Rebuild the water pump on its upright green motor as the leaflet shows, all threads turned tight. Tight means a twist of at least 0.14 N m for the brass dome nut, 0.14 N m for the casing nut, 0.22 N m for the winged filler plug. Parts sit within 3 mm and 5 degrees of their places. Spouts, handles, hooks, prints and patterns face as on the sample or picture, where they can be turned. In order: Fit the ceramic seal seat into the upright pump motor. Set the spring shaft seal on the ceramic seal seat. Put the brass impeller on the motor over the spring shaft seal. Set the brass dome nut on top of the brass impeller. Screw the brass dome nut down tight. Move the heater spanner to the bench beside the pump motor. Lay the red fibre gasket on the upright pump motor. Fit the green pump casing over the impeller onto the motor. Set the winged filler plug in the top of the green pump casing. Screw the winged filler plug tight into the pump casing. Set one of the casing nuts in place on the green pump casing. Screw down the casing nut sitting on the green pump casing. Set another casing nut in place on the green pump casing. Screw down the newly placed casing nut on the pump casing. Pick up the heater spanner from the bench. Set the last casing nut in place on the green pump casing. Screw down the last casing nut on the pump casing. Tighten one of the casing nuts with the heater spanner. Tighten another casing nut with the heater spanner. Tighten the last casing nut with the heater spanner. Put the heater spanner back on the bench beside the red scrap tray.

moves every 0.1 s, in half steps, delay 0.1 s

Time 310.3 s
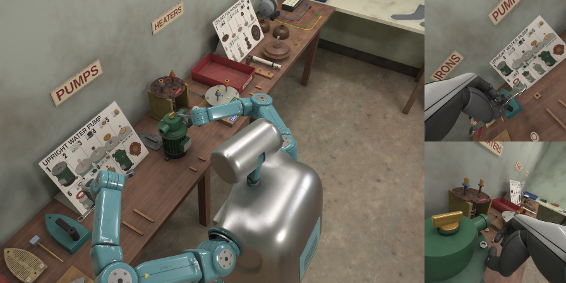C548 R470791548464592516529494596005t518532606i518561607m506543574e548757536 L401750413496600503587505450008t516466624i523442625m506443625e437714328

R462498449e449498488
R464498397e430504480
R484498410t503496502
R510502463i501495499
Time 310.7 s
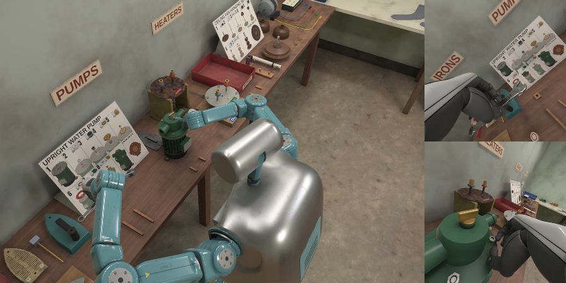C548 R465790538464592517529494595007t517534606i517568609m506543574e541757534 L401750413496600503586505450008t516466624i523442625m506443625e437714328

R533502544
R538502600
R512502585
R479500529
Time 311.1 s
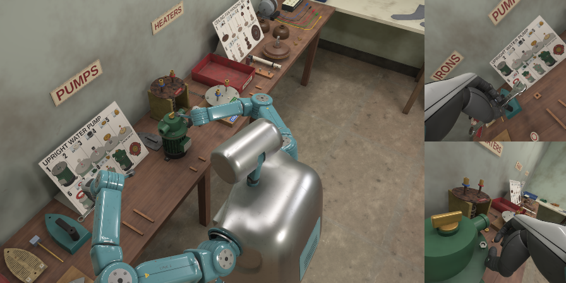C548 R470791548464592516529494596005t518532606i518561608m506543574e548757536 L401750413496600503587505450008t516466624i523442625m506443625e437714328

R460498449e445500487
R462498397e428504480
R483498408
R512502461
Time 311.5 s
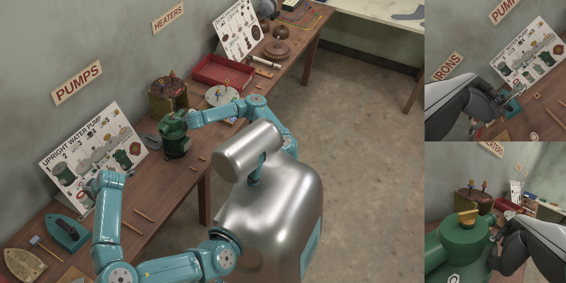C548 R465790538464592517530494595009t517533606i516570611m506543574e541757534 L401750414496600503586505450008t516466624i523442625m506443625e437714328

R532504542i501493498
R536502599i500499499
R512502585
R479500529
